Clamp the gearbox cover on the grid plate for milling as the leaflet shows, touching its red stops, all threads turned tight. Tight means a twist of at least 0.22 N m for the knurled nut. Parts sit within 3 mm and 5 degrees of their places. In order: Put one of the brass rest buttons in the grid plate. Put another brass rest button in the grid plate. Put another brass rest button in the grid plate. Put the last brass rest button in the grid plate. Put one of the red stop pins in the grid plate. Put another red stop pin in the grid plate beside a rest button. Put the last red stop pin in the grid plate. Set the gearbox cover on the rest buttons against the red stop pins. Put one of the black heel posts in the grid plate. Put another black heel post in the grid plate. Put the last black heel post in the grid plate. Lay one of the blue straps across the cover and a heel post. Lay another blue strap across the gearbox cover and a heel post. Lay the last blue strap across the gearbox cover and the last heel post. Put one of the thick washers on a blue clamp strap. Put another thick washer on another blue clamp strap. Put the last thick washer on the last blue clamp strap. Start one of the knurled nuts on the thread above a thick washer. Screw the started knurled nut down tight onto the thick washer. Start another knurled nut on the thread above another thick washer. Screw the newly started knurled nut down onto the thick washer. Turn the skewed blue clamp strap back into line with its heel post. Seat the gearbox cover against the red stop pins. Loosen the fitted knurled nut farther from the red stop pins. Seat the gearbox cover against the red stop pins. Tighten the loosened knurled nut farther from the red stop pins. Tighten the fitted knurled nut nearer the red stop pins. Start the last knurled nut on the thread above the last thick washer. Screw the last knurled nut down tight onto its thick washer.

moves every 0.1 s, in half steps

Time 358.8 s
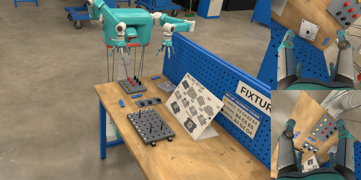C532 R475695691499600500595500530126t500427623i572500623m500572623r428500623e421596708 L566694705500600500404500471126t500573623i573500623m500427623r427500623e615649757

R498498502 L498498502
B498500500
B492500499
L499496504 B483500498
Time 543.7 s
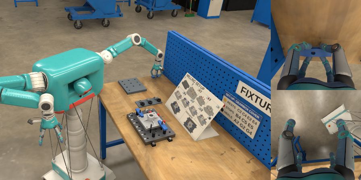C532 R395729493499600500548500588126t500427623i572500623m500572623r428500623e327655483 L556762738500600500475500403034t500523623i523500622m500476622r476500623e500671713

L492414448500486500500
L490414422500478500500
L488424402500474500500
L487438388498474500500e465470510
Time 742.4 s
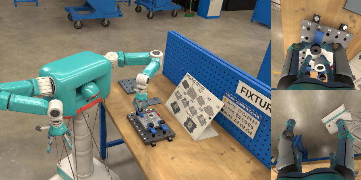C532 R409729481499600500548500588126t500427623i572500623m500572623r428500623e341655472 L516740583500600500509500600039t500526623i526500623m500474623r474500623e541680650

hold
L487494507500488500500t500496500i496500500m500503500r503500500
L473494515500474500500t500495500i495500500m500504500r504500500
L466496520500464500500t500495500r504500500
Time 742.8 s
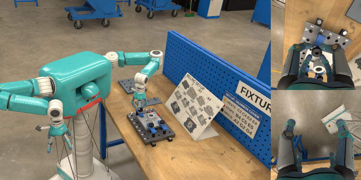C532 R409729481499600500548500588126t500427623i572500623m500572623r428500623e341655472 L513740585500600500496500600033t500522623i523500623m500476623r476500623e541680650

L466500522500458500500t500495500i495500500m500504500r504500500
L475506518500456500500t500495500i495500500m500504500r504500500
L487512513500456500500t500495500i495500500m500504500r504500500
L501512512500456500500t500495500i495500500m500504500r504500500
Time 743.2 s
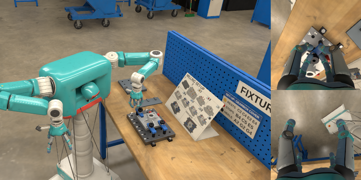C532 R409729481499600500548500588126t500427623i572500623m500572623r428500623e341655472 L508742588501600500468500595024t500517623i518500623m500480623r480500623e541681652

L513510511500456500500t500495500i495500500m500504500r504500500
L523506509500456500500t500495500i495500500m500504500r504500500e499498521
L534504505500454500500t500495500i495500500m500503501r505500500e496496517
L543504500500450500500t500495500i494500500m500501502r505500500e498498517
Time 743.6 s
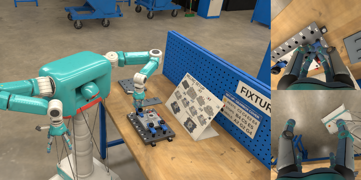C532 R409729481499600500548500588126t500427623i572500623m500572623r428500623e341655472 L514743590500600500435500576005t500511623i513500623m500493619r485500623e540680655

L546504496500448500500t500495500i494500500m500498503r505500500e498502511
Re502498500 L543502484500446500500t500495500i494500500m500498504r505500500e500500498
L541500472500444498500t500495500i495500500m500502502r505500500
L530500460500444500500t500494499i499500502m500504500r505500500
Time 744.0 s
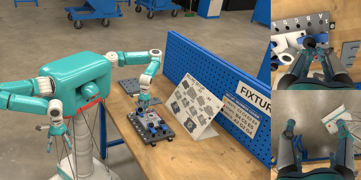C532 R409729481499600500548500588126t500427623i572500623m500572623r428500623e341655472 L522743587500600501410500544006t500508625i503500622m500489624r490500623e540680656

L512502454500446500500m500506500r505500500
L495500458500446500500m500508499r506500500
L476500456498446500500t500497499i497500499r506500500
L459500464498446500500t500489494i483500490m500515491r514500491
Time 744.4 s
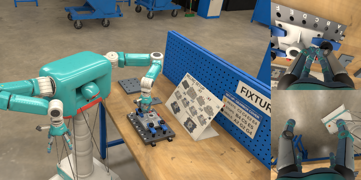C532 R410729481499600500548500588126t500427623i572500623m500572623r428500623e341655472 L523744579500600500400500510000t500505624i507500625m500492625r491500625e541682648

L452502480500446500500t500485490i476500484m500522484r522500485
L446500498500446502500t500481488i475500482m500523483r523500483
L444502515500446502500t500475481i467500472m500531473r528500476
L456504531500446502500t500473480i466500470m500533471r529500475
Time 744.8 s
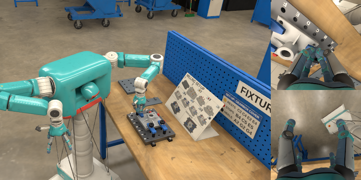C532 R409729481499600500548500588126t500427623i572500623m500572623r428500623e341655472 L513743576501600499406500465000t500506624i505500624m500494623r495500622e541684643

L472504539500444500500t500479485i472500479m500526480r523500482e501492522
Re500500500 L487504550504444501500t500487492i482500488m500516490r514500491e500492535
L504506554502444502500t500494496i492500495m500505497r504500497e496498544
L520506545500444500500t500495496i493500496m500504497r503500497
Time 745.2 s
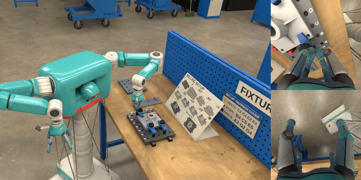C532 R409729481499600500548500588126t500427623i572500623m500572623r428500623e341655472 L510744584500600500424500434000t500507625i505500624m500493624r494500623e541682649

L531504536502444500500t500494496i494500496r504500497
L544502521502444500500t500494496i496500497m500506496
L547502508500444500500i496500498
L541502493500446500500r505500498
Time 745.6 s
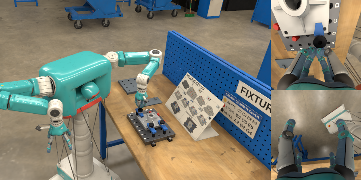C532 R409729482499600500548500588126t500427623i572500623m500572623r428500623e341655472 L518744590500600501462501408001t500506623i506500624m500492623r493500622e540681657

L541500474500446498500t500488492i483500489m500517489r516500490
L530500460500446500500t500481486i473500477m500527478r526500480
L514500454498446500500t500478482i469500471m500531473r530500474
L496498454498444498500t500477482i469500472m500530474
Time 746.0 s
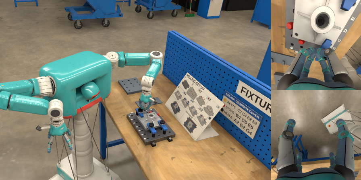C532 R409729481499600500548500588126t500427623i572500623m500572623r428500623e341655472 L524744583500600500502500400000t500506623i505500622m500494622r496500620e541683653

L480502455500444500500t500476482i469500473m500530475r527500477e505502450
L467504464500446500500e502506454
Re500500500 L460502478500446500500m500531475e502508465
L448504496500446502500i468500473r529500476
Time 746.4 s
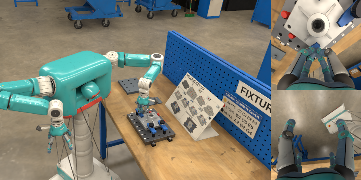C532 R409729481499600500548500588126t500427623i572500623m500572623r428500623e341654471 L519744575501600500542499409000t500506623i505500623m500495621r495500621e541683644

L447506512500446502500t500475483
L457506528500446502500t500478485i471500477m500527479r526500480
L469504536500450502500t500484490i479500486m500520487r518500488
L482504531502468500500t500491495i490500494m500510494r509500495
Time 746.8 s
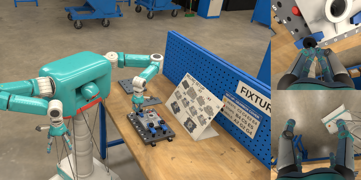C532 R409729481499600500548500588126t500427623i572500623m500572623r428500623e341655472 L510744579500600499572499430000t500506624i504500623m500493623r495500622e541684644

L496504517502488500500t500496497i496500498m500504498r502500499
L501504506
Li496500498m500505497
L501504506502496500500m500505497
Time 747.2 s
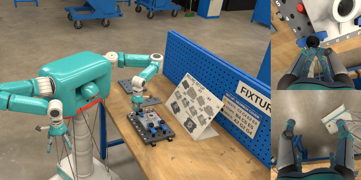C532 R409729481499600500548500588126t500427623i572500623m500572623r428500623e341655472 L510744580500600500574500433003t500508624i504500623m500491624r493500622e541684645

L503504520500470500500t500495497i497500498
L504504536500442500500
L516502542500430500500t500491495i490500494m500511494r510500495
L532502540502426500500t500484490i477500483m500523484r521500485
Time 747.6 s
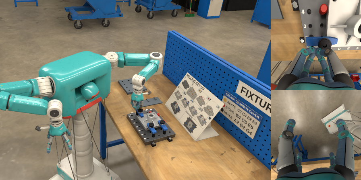C532 R409729481499600500548500588126t500427623i572500623m500572623r428500623e341655472 L511744587500600500595500468000t500506622i506500623m500492623r493500622e541684651

L543502525502426500500t500477483i467500472m500532473r531500474e497488540
L543500511500432500500t500476483
L542494505500456498500r528500477
L534494505500482500500t500475483i468500473m500531475
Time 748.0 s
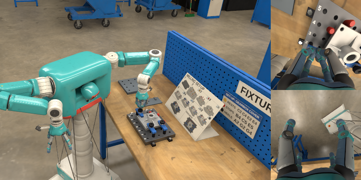C532 R409729481499600500548500588126t500427623i572500623m500572623r428500623e340655472 L519744590500600500600500507000t500506623i505500623m500494622r495500621e540682658

L518494506t500478485i471500477m500528478r525500480
Lt500484490i479500486m500520487r518500488
Lt500491494i489500493m500510494r508500495
Lt500496497i495500497m500504498r502500499
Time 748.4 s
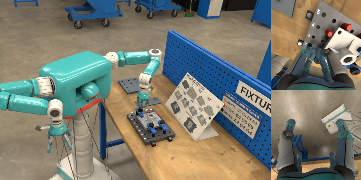C532 R409729481499600500548500588126t500427623i572500623m500572623r428500623e341655472 L520744591500600501600500508000t500507624i506500623m500493623r494500622e540681659

Li495500497
hold
L502492500500496500500t500498498i497500498m500503498r501500499
L505484497500488500500t500509500i509500500m500492500r490500501
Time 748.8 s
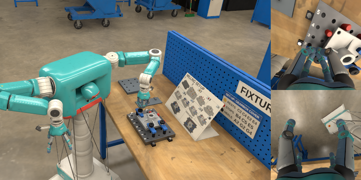C532 R409729481499600500548500588126t500427623i572500623m500572623r428500623e341655472 L521743590500600501599500510003t500508624i507500623m500491623r493500622e540681659

L506480490500478500500t500518500i522500501m500480500r479500501
L500484484500474500500t500520499i525500500m500477500r476500501
L491490478500472500500t500517499m500482500
L484494475500472500500i511500499r490500500
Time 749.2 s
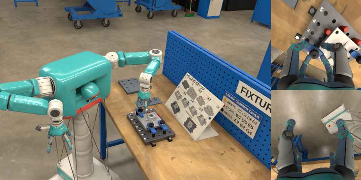C532 R409729481499600500548500588126t500427623i572500623m500572623r428500623e341655472 L520740586500600501596500529044t500529623i529500623m500471623r471500623e540680656

L482496477500472500500t500504500i504500500m500497500
L482498484500470500500r499500500
L485500489500470500500t500499500i499500500
L488502494500472500500t500499500r501500500
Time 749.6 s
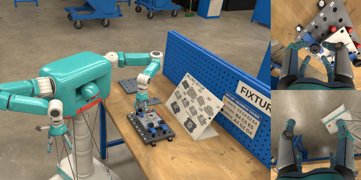C532 R409729481499600500548500588126t500427623i572500623m500572623r428500623e341655472 L517741583500600501587500549048t500531623i531500623m500469623r469500623e541682651

L493504497500472500500m500501500
L496506501500474500500
L498510500500478500500t500499500i499500500r501500500
L498512500500482500500m500501500
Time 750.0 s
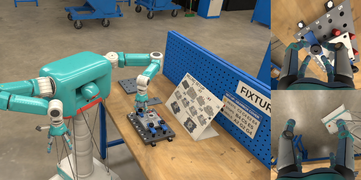C532 R409729481499600500548500588126t500427623i572500623m500572623r428500623e341655472 L517743583500600501576499564046t500530623i530500623m500470623r470500623e541683650

L498514500500486500500
L500516502
L500512502500496500500
hold
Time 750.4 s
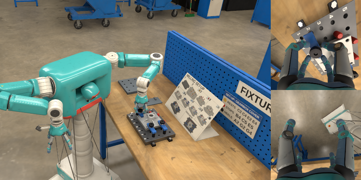C532 R409729481499600500548500588126t500427623i572500623m500572623r428500623e341655472 L517746583500600501573499569045t500529623i530500623m500471623r471500623e541685650

hold
L498498500
hold
Lt500496500i495500500m500505500r505500500
hold
Li495500500m500505500r505500500
